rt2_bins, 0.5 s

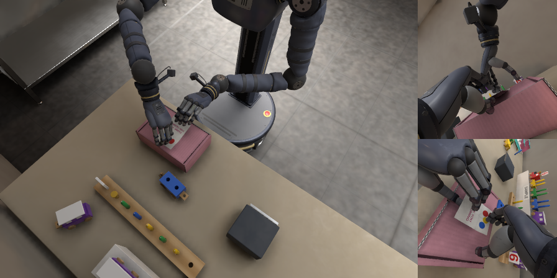R 617 39 91, 30 -14 -94, 18 98 -9, 68, tips 15 4 124, 20 86 125, 4 89 125, -12 90 122, -27 91 108. L 538 71 97, 89 2 -45, -45 -1 -89, 18, tips 15 -29 124, 21 -61 125, 4 -62 125, -12 -62 121, -28 -64 109. Base. Camera 863 446 898, -37 -27 -89, -61 79 1

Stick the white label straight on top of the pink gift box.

0 128 128 128 128 128 128 64 128 128 128 129 130 128 128 128 128 128 128 128 128 128 128 115 128 129 128 128 128 210 128 126 129 128 128 128 128 128 128 128 128 128 128 128 128 128 128 128
